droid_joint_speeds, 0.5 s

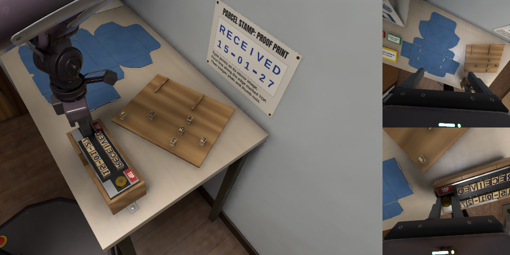R joints 105 15 -130 124 -52 -6 -143, 311 -69 89, 0 0 -100, -42 -91 0, 23. L joints 134 13 -133 72 -77 49 143, 571 154 395, 0 0 -100, 9 -100 0, 110. Torso joints 785. Base. Camera 145 -501 635, 51 34 -79, 64 -76 8

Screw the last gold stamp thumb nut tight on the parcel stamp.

[-0.23, 0.16, 0.22, -0.03, -0.27, -0.09, 1.83, 1.00, 0.00, 0.00, 0.00, 0.00, 0.00, 0.00, 0.00, 0.00, 0.000, 0.000, 0.000, 0.000]
